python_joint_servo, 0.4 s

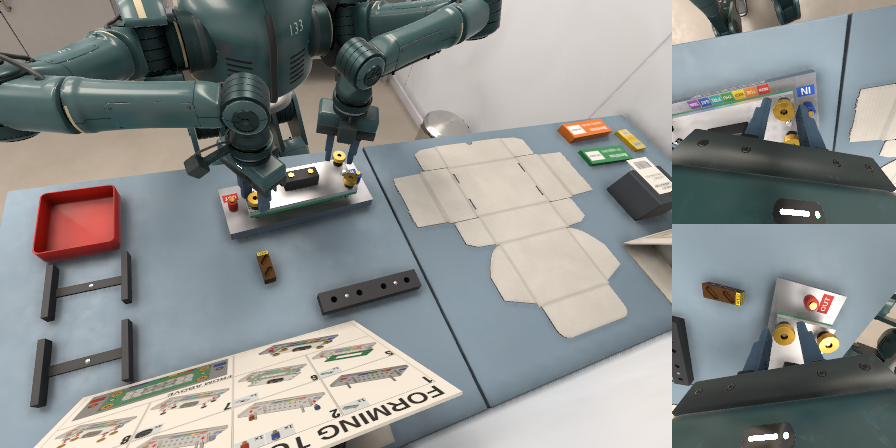R joints 110 39 -93 110 -72 93 -42, 405 -132 935, 0 1 -100, -92 -39 0, 36. L joints 121 28 -102 114 -63 84 51, 358 68 936, -1 1 -100, 50 87 1, 36. Torso joints 254. Base. Camera 769 -238 1440, -43 36 -83, 45 88 16
right.servo_j([1.927, 0.687, -1.626, 1.912, -1.248, 1.627, -0.739])
right.gripper.move(0.036)
left.servo_j([2.114, 0.492, -1.776, 1.982, -1.103, 1.458, 0.888])
left.gripper.move(0.036)
torso.move(0.254)
base.move(0.000, 0.000, 0.000)

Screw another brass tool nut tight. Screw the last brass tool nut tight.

right.servo_j([1.845, 0.691, -1.529, 1.912, -1.288, 1.684, -1.693])
left.servo_j([2.242, 0.466, -1.916, 1.986, -1.019, 1.345, 1.793])
